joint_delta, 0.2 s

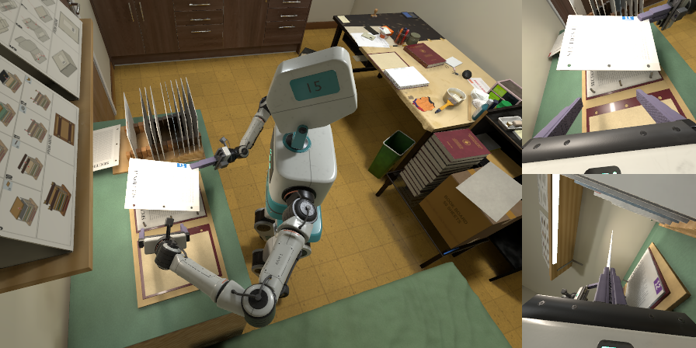R joints 26 54 -75 120 -89 -39 25, 464 -69 123, 78 60 19, 30 -9 -95, 2. L joints 105 69 -115 101 -53 44 -63, 521 235 122, 32 -63 -71, -94 -30 -16, 128. Torso joints 375. Base. Camera 252 689 1151, -7 -59 -80, -99 -4 12

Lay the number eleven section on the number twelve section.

R551533499479526622604499 B500500500
